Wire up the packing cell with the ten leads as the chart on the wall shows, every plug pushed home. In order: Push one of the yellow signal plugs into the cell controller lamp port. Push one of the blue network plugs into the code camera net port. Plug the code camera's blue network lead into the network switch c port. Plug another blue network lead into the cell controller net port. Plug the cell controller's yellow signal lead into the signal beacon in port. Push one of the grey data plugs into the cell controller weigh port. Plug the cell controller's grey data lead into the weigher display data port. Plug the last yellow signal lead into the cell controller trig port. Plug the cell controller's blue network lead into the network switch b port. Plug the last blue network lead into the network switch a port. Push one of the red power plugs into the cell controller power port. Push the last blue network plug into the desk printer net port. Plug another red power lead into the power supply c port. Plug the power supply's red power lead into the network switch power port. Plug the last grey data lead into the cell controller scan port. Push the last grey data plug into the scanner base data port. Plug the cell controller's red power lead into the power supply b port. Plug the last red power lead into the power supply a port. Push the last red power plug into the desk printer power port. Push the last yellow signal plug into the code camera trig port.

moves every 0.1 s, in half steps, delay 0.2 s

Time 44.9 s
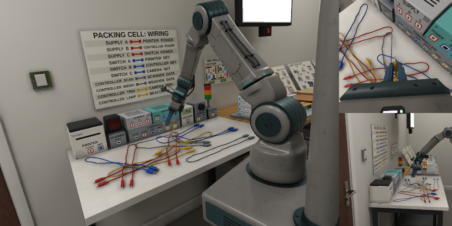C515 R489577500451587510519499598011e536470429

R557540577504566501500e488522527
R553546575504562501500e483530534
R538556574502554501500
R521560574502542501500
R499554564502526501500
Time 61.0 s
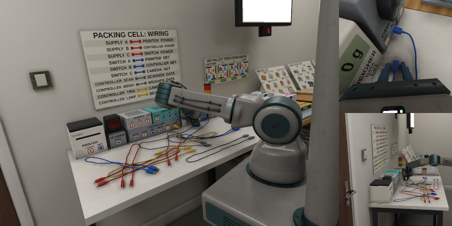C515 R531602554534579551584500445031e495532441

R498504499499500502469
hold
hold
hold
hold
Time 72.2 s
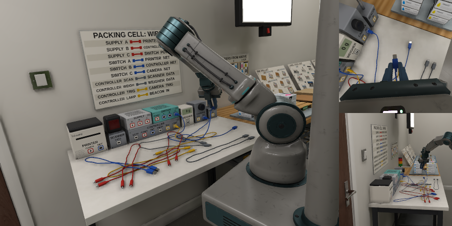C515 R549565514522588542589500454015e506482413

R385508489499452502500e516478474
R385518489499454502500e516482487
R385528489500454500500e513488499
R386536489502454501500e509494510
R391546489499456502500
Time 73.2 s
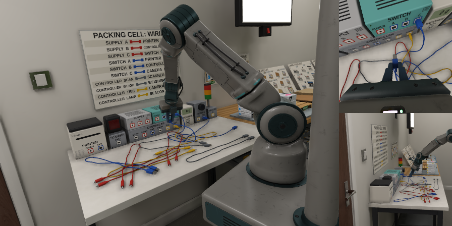C515 R489578507483588544593499536015e510477410

R455564530501488503500e477550549
R470550534e481546540
R482528530
R489510524500500500500
R495500513
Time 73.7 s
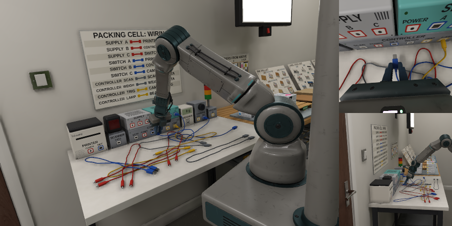C515 R472595512476588541585499552015e504489421

hold
hold
hold
R495500509
R489500517498500499500
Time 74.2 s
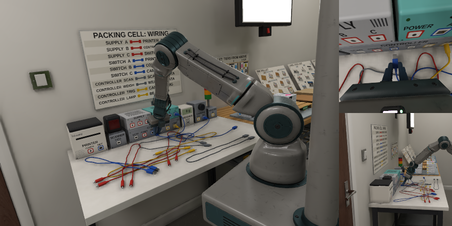C515 R470596515476588541585499552015e503492423

R490502522
R490502520
R491498518
R491500514
R494498511
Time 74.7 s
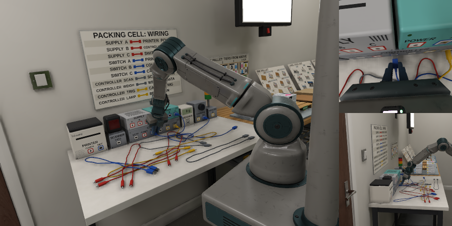C515 R468596520476589540585499553015e501496425

hold
hold
R495500509503500503500
R493500512
R492500516
R489500517504500501500
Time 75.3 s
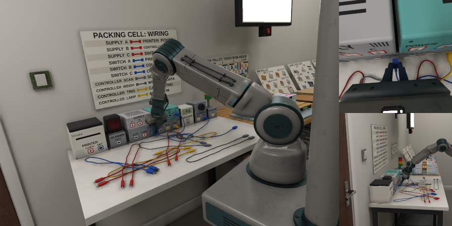C515 R467596521476589540585500553015e501497426

hold
R494500511
hold
hold
R499500504
R503500499502502501500
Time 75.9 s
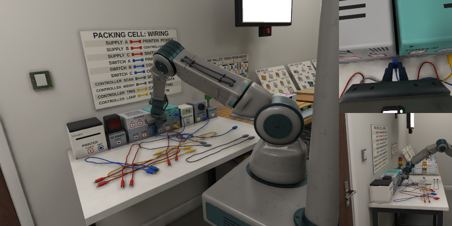C515 R466596522476589539585500553015e500498427

R503498497
hold
hold
R501498496498500499511
hold
hold
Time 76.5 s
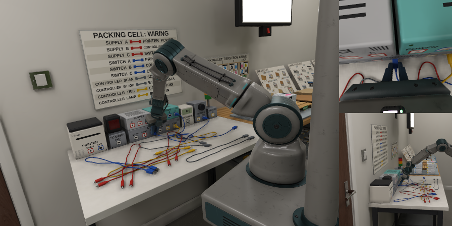C515 R466596522475588540585500552015e501497427

hold
hold
hold
R504486495
R507472486500498500500
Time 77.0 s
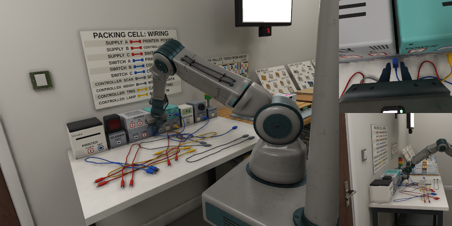C515 R467596522476589540585500552026e501497427

R512456468502488501500
R515452450500474500496e539436476
R516462434500454500500
R511478419500436500500
R509488414500426500500
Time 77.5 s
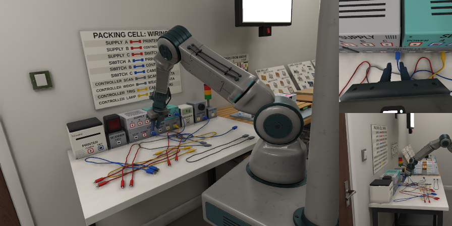C515 R469587513470588536577500563022e506488423

R508492409500422500500
R508500409500420500500e550472508
R508504409500420500500
R507510407498422499500
R507514408498422499500
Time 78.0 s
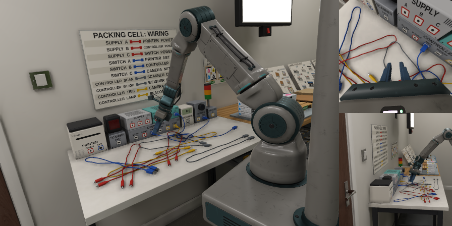C515 R472585490454588510519499598022e524474425

R510524416500428500500
R508530426499436502500
R506532449498456499500
R503530475498478499500
R500520489
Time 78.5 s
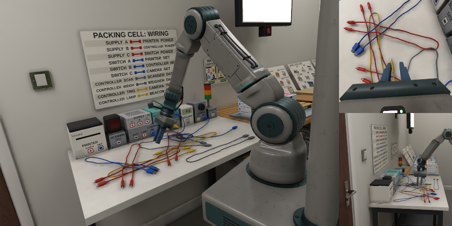C515 R474591468457588481456498590022e529473428

R501508498500498500500e491504501
hold
hold
R503508499
R503518499
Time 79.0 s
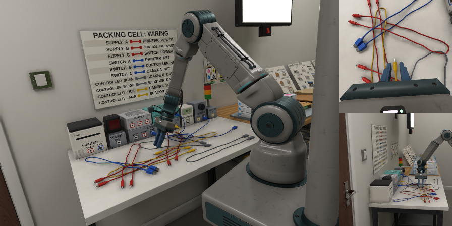C515 R475594466459588478450499587022e526475429

R503532499
R503540499
R503534499
R503520499
R501510498
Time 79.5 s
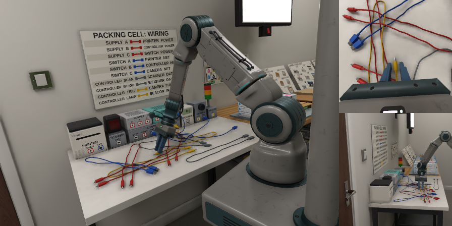C515 R475601466459588478451499587022e525478433

R500508500501500498478
R500508500
R500508500500500500500
hold
hold
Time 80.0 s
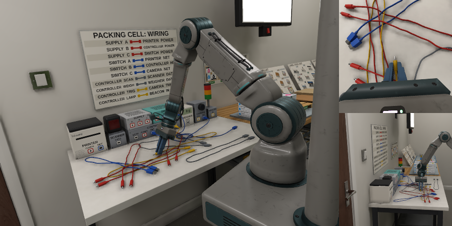C515 R475603466459589478451499587010e525479434

hold
R499504497
R499500497
R500488500
R500466500
R505430504500502500500
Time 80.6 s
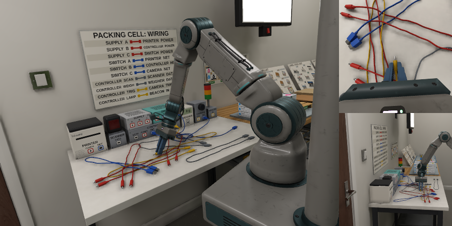C515 R475603466459588478451499587010e525479434

R513406511500504500500
R525394524500510500500e535452451
R537396537498516499500
R552408554498524499500
R569424571500530500500
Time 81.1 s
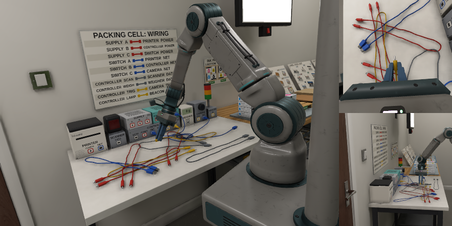C515 R478584468458589480454499589010e531470425

R579442579500534500500
R584456583500536500500
R585466587500536500500
R588472589500538500500e517504517
R590480591500540500500
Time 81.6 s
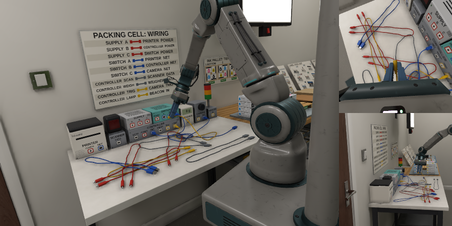C515 R496565487454588492481499598010e543463421

R588486589500538500500
R591494592500538500500
R591502592502540501500
R590510589502540501500
R588516589500540500500e506532552
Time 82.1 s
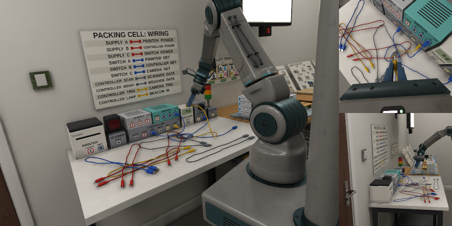C515 R520559511454588508516500599010e547466429

R588524589501538498500e504538557
R587532588503538499500e510544559
R587538586502538501500e515548561
R587542586502538501500e519554563
R584550585502536501500e521560563
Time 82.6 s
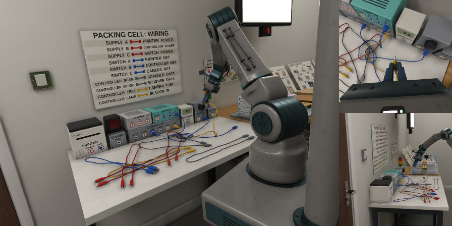C515 R544565535460588524550500586010e550475444

R582554582502536501500
R578558583501536498500
R572562581501534498500
R551572575502526501500
R528576568502518501500
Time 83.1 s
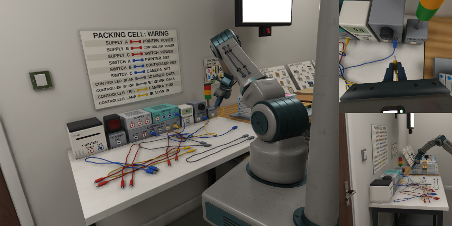C515 R567578558470588536576500565010e556492461

R502572556503510499500
R486558544503504499500
R479532533
R483510523
R489500511
